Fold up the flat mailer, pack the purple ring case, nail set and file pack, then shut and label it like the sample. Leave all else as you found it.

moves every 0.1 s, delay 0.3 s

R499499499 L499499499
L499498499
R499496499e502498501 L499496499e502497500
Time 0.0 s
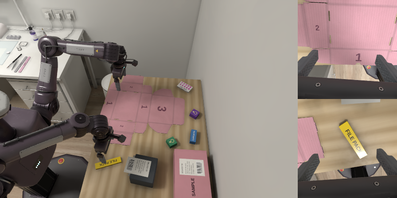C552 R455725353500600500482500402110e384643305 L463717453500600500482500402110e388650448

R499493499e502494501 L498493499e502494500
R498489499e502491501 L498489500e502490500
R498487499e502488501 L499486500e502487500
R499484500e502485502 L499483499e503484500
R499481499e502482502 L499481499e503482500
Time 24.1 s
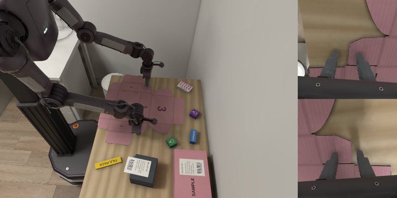C552 R489751393501599511487511401035e401668388 L500751483499599489487489401035e418660493

Re506499486
R499499500e507498486
Re508498486
R499503502 L497503495
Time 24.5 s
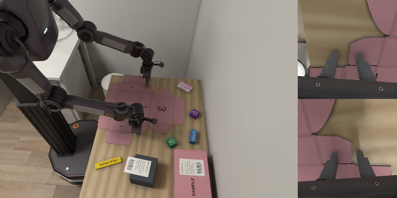C552 R489751393501599511487511401035e402669384 L500751483499599489487489401035e418660493

R499508503 L496507489
R499508506500500499500 L496507487
R500505507 L497505489
R500502506 L497502492
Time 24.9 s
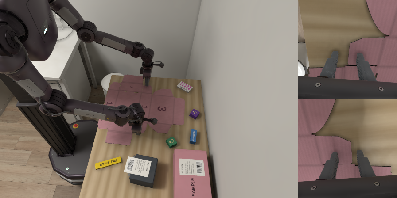C552 R489752394501599511487511401035e404668379 L500752482499599489487489401035e418660493

R500500506 L497500493
R500497505 L498497495
R500492505 L498493496
R500486506 L498487495
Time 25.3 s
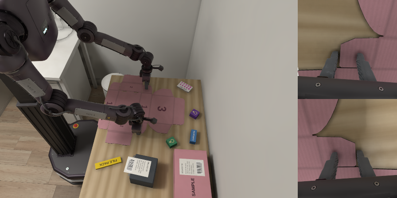C552 R489754396502599511487511401036e405668379 L499754478499599489487489401036e419659491

R499483508502500500500 L497483493498500501500
R500481511504500499500 L496480490496500501500
R501479514506499499500 L496479486494501501500
R501479519508499499500 L496481481492501501500
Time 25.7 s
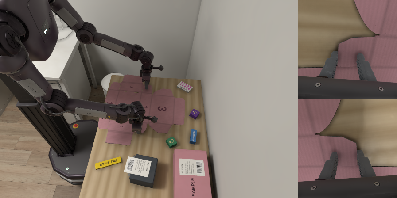C552 R489751396502599510487510401037e404668379 L499752477499599490488490401036e417661491

R502481524510500499500e502498517 L496483477490500501500
R503487528511500499500 L495488472489500502500
R503495532511500499500 L494494468489501502500e504497487
R503505533511500499500 L494505466489501502500e506497493
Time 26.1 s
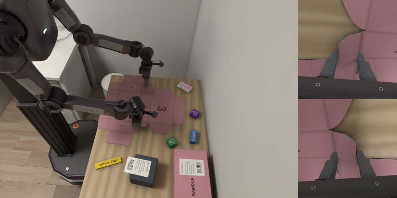C552 R489742401502599516487517402036e402668384 L499742473498599483488483402036e414662488

R503515532510499499500 L494515468490500502500e509496498
R502526527508500500500 L495526473491500502500e510496501
R501535519506500501500 L496535481493500502500e510496503
R504531511505500499500 L499533488495500501500
